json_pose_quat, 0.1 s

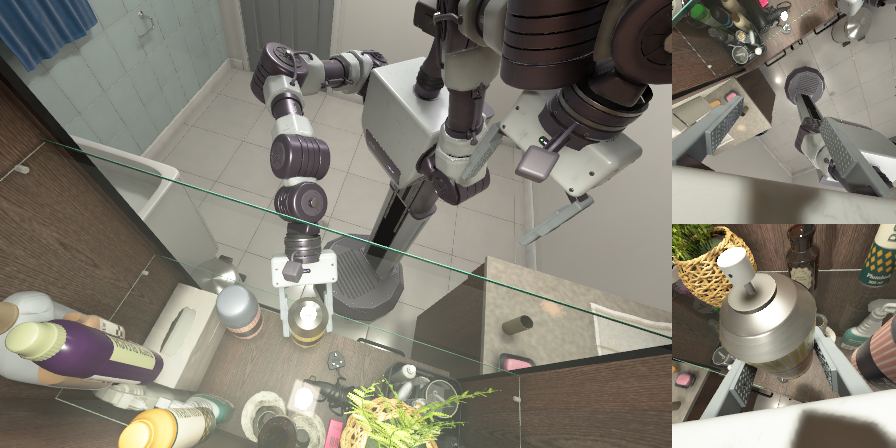R 531 350 63, 28 76 -59, 93 -36 0, 64. L 262 363 323, 0 0 -100, 0 -100 0, 104. Camera 591 450 631, -31 -41 -86, -88 47 10
{"right": {"position": [0.531, 0.350, 0.063], "rotation": [0.259, -0.734, -0.505, -0.372], "gripper": 0.064}, "left": {"position": [0.262, 0.363, 0.323], "rotation": [0.000, 1.000, 0.000, -0.001], "gripper": 0.104}}

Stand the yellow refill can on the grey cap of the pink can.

{"right": {"position": [0.531, 0.350, 0.113], "rotation": [0.259, -0.734, -0.505, -0.374], "gripper": 0.052}, "left": {"position": [0.261, 0.363, 0.323], "rotation": [0.000, 1.000, 0.000, 0.000]}}
